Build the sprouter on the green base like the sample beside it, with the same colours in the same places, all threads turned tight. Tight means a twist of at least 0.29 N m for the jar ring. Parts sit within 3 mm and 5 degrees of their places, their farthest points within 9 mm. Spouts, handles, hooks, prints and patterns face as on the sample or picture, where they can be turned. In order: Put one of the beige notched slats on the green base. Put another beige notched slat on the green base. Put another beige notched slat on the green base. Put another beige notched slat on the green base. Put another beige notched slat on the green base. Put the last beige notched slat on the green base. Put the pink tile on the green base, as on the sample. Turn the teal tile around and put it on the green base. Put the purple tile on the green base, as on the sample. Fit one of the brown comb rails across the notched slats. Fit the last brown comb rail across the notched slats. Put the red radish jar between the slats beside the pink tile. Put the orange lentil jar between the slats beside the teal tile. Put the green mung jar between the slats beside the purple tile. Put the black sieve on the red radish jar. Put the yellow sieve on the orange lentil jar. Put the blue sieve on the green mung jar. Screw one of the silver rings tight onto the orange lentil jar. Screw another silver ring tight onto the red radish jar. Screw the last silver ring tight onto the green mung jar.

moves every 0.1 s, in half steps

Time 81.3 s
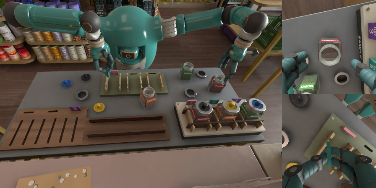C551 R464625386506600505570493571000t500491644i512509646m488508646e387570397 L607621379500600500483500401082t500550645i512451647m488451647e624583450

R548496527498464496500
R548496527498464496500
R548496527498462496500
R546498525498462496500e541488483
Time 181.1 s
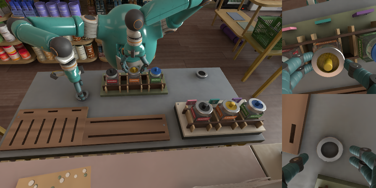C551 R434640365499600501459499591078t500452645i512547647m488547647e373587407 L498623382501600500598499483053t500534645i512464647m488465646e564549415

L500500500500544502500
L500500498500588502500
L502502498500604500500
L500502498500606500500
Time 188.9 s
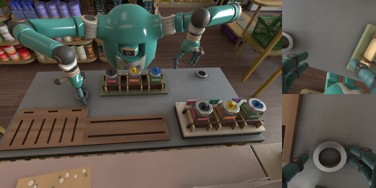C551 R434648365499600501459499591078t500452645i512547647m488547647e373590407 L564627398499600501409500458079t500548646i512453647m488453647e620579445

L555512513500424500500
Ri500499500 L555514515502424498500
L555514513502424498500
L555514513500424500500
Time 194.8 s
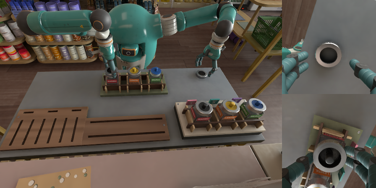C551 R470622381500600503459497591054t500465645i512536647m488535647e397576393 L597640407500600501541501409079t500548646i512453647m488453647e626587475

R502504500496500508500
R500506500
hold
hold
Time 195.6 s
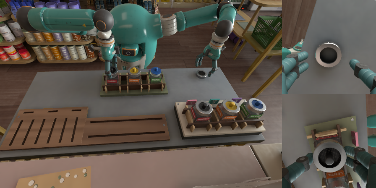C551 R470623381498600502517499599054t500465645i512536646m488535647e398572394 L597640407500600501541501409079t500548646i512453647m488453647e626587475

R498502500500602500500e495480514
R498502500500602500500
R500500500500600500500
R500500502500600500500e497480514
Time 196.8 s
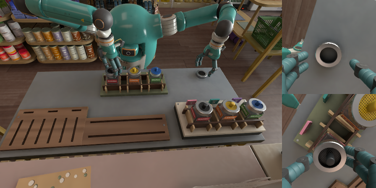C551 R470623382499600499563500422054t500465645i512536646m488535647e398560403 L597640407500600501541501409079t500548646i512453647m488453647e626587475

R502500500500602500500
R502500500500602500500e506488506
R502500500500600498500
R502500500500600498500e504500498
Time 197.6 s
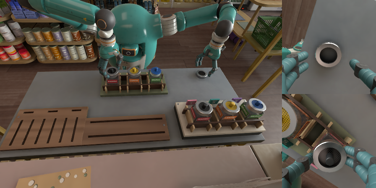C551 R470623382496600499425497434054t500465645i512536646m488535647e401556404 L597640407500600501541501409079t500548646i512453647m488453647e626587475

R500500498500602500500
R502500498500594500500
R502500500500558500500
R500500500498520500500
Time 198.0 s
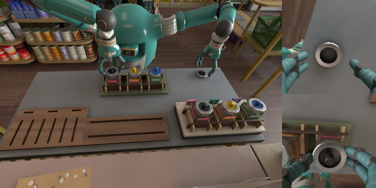C551 R471623382496600500402496483054t500465645i512536646m488535647e403553406 L597640407500600501541501409079t500548646i512453647m488453647e626587475

hold
R500500500500500500500
Rt500517496i500485497m500486497
Rt500506499i500495499m500495499
Rt500499500i500501500m500501500
Rt500498500i500502500m500502500
Rt500497500i500503500m500503500
Rt500496500i500504500m500504500
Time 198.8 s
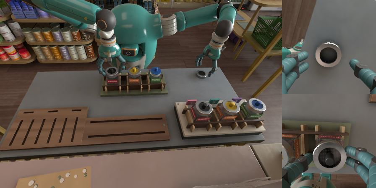C551 R471623382496600500401496483060t500462645i512539646m488538647e403553406 L597640407500600501541501409079t500548646i512453647m488453647e626587475

Rt500491500i500509500m500509500
Rt500493500i500506500m500507500
Rm500504500
hold
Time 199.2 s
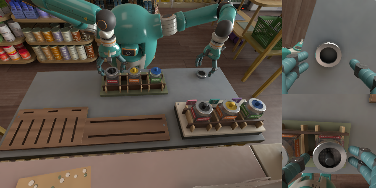C551 R471623382496600500401496483073t500454645i512545647m488545647e403553406 L597640407500600501541501409079t500548646i512453647m488453647e626587475

R500500500500494500500
R500500500502456500500
R498500502502416498500
R498500502502400498500e485522489
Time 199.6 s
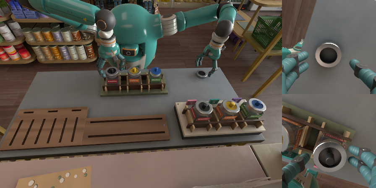C551 R470623382497600500417497445073t500454645i512545647m488545647e402555404 L597640407500600501541501409079t500548646i512453647m488453647e626587475

R498500502502396498500
R498500502502394500500
R498500502502394500500e491522487
R498502502502394500500
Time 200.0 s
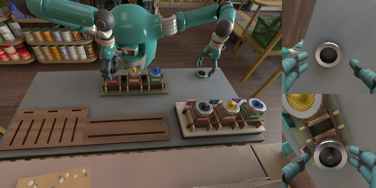C551 R470623382498600501482500402073t500454645i512545647m488545647e399560402 L597640407500600501541501409079t500548646i512453647m488453647e626587475

R498500500500396498500
R498500500500396498500e493518490
R498500500500396500500
R498500500500394500500
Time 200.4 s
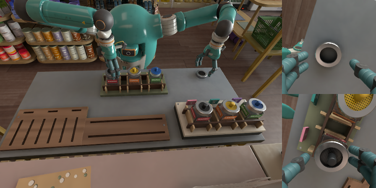C551 R470623382498600501557502418073t500454645i512545647m488545647e398565399 L597640407500600501541501409079t500548646i512453647m488453647e626587475

R500502500500394500500e497520488
R500500498500396500500
R500500498500396500500
R500500498500394500500e499520488
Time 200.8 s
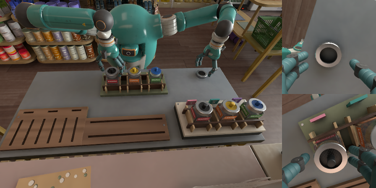C551 R470623382498600501599502483073t500454645i512545647m488545647e398570396 L597640407500600501541501409079t500548646i512453647m488453647e626587475

R500500500500394500500
R500500500500394498500
R500502500502396500500e499518490
R500500498500396500500
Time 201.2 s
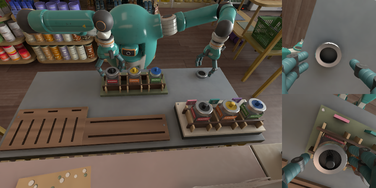C551 R470623382498600501581501559073t500454645i512545647m488545647e397574394 L597640407500600501541501409079t500548646i512453647m488453647e626587475

R502500498500394498500
R502502500500394500500e503522488
R500500500500396500500
R502500500500396500500e504514492
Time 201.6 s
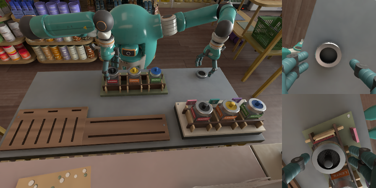C551 R470623382498600501515500599073t500454645i512545647m488545647e398579391 L597640407500600501541501409079t500548646i512453647m488453647e626588475

R502500500500394498500
R502500500500394498500
R500502500500396500500
R500500502500396500500e505516492
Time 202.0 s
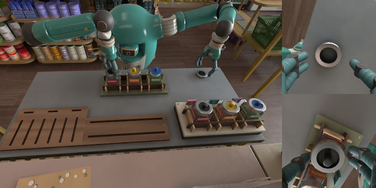C551 R470624382498600501440498580073t500454645i512545647m488545647e399584389 L597640407500600501541501409079t500548646i512453647m488453647e626587475

R502500502500402498500
R502500500500438498500
R500502500500478500500
hold
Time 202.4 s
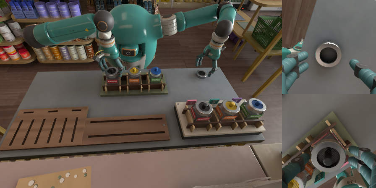C551 R470624382498600501415498552073t500454645i512545647m488545647e400586388 L597640407500600501541501409079t500548646i512453647m488453647e626587475

hold
Rt500505500i500495500m500495500
hold
Rt500505500i500495500m500495500
Rt500505500i500495500m500495500
Rt500505500i500495500m500495500
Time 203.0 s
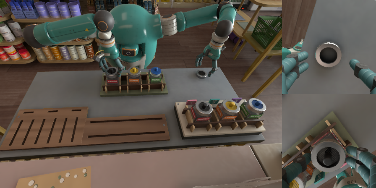C551 R470624382498600501415498552063t500459645i512540647m488540647e400586388 L597640407500600501541501409079t500548646i512453647m488453647e626587475

Rt500505500i500495500m500495500
Rt500505500i500495500m500495500
Rt500499500i500501500m500495500
Rt500501500i500499500m500499500
Rt500514497i500490498m500491498
Rt500528493i500480496m500482496
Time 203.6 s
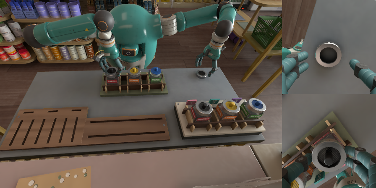C551 R470624382498600501415498553055t500463645i512536646m488535646e400586388 L597640407500600501541501409079t500548646i512453647m488453647e626587475

Rt500536488i500473493m500474493
Rt500534488
R500498500t500534488i500472493m500472493
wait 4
R500498500
hold
hold
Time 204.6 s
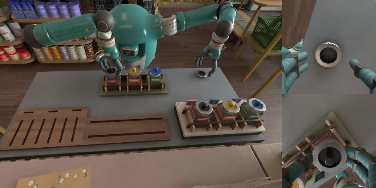C551 R470624382498600501415498553053t500465645i512536646m488534647e400586388 L597640407500600501541501409079t500548646i512453647m488453647e626587475

R500498500500546502500
R502498500500590502500e496478506
R500500498500606500500
R500500498500608500500e491478513
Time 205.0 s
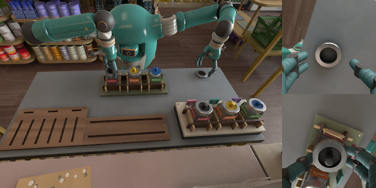C551 R470624382498600501463499593053t500465645i512536646m488534647e399583389 L597640407500600501541501409079t500548646i512453647m488453647e626587475

R500500498500608500500
R500500498500608502500
R498500498500608500500e495478512
R498498498500610500500
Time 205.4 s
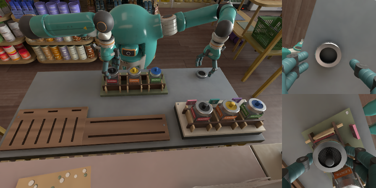C551 R470624381499600500542500591053t500465645i512536646m488534647e398578391 L597640407500600501541501409079t500548646i512453647m488453647e626587475

R498498500500608500500
R498500500500608500500e495476514
R498500500500608500500
R498498502500608500500
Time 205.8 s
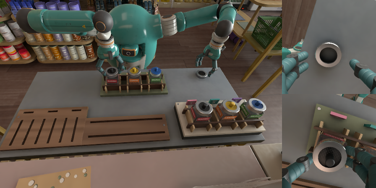C551 R470624381499600500595501531053t500465645i512536646m488534647e397574394 L597640407500600501541501409079t500548646i512453647m488453647e626588475

R498498502500608500500e501478512
R500498502500608500500
R500498502500608500500
R500500502500608500500e501476514
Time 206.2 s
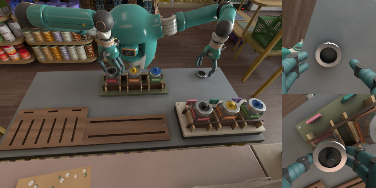C551 R470624382498600499588501452053t500465645i512536646m488534647e397570396 L597640407500600501541501409079t500548646i512453647m488453647e626587475

R500500502500608498500
R502498502500610498500
R502498500500608500500e505478512
R502498500500608500500
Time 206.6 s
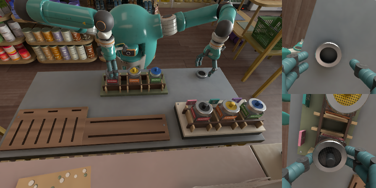C551 R470624382497600499525500403053t500465645i512536646m488534647e398565399 L597640407500600501541501409079t500548646i512453647m488453647e626587475

R502498500500608498500e505478514
R502500502500608498500
R502498500500608500500e509474515
R502498500500608500500
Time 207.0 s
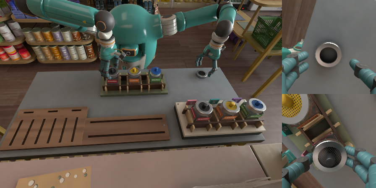C551 R470624382497600500446498416053t500465645i512536646m488534647e400560402 L597640407500600501541501409079t500548646i512453647m488453647e626587475

R504498500498608500500
R502500500498602500500
R500500498500564498500e505484512
hold
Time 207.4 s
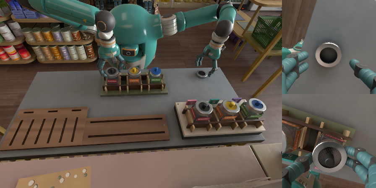C551 R470624382497600500409497459053t500465645i512536646m488534646e401556404 L597640407500600501541501409079t500548646i512453647m488453647e626587475

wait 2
R500498500500504500500
Rt500526493i500479496m500479495
Rt500509498i500493499m500492499
Rt500499500i500501500m500501500
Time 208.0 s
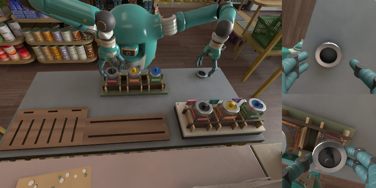C551 R470624382497600500409497458054t500465645i512536646m488535647e402555405 L597640407500600501541501409079t500548646i512453647m488453647e626587475

Rt500498500i500502500m500502500
Rt500497500i500503500m500503500
R500500500t500497500i500504500m500504500
Rt500491500i500509500m500509500
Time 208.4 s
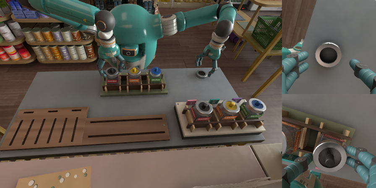C551 R470624382497600500409497460061t500461645i512539647m488538647e402555405 L597640407500600501541501409079t500548646i512453647m488453647e626587475

Rt500492500i500507500
Rt500495500i500504500m500505500
hold
R500496500 L500502500
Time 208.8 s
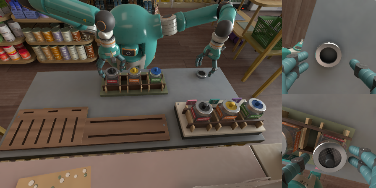C551 R470624382497600500408497460074t500454645i512545647m488545647e402555405 L597640407500600501541501409079t500548646i512453647m488453647e626587475

R500474500 L500516500
R496450502500496500500e492500504 L502532500
R478434503500480500500e474508508 L502538500
R456434505500460500500 L500534500
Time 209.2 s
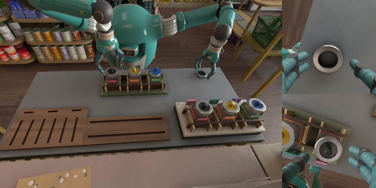C551 R469615382497600500411497454074t500454645i512545647m488545647e399556406 L597646407500600501541501409079t500548646i512453647m488453647e626588475

R436448506502442500500 L498520500
R424466509502428500500
R418476509502422500500
R418480509500422500500
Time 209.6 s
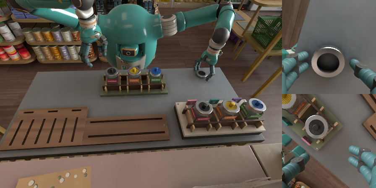C551 R453606384498600500445499417074t500454645i512545647m488545647e386561411 L597648407500600501541501409079t500548646i512453647m488453647e626588475

R418484509500422500500e444528536
R422492509500426502500e450524537
R438508508500440502500
R458522505500458500500
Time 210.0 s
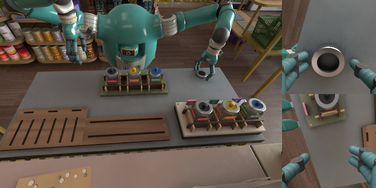C551 R437605386498600500494500400074t500454645i512545647m488545647e374567419 L597648407500600501541501409079t500548646i512453647m488453647e626588476

R480518501502478500500
hold
hold
hold
